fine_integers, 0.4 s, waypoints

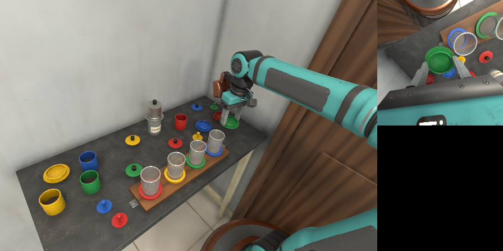R 466 -20 140, 0 -1 -100, 0 100 -1, 59. Camera 32 492 613, 62 -46 -63, -51 -85 12
46626,-2010,14013,30,31388,-119,5877

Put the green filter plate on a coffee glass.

43630,10616,16258,33,31395,-8,4897
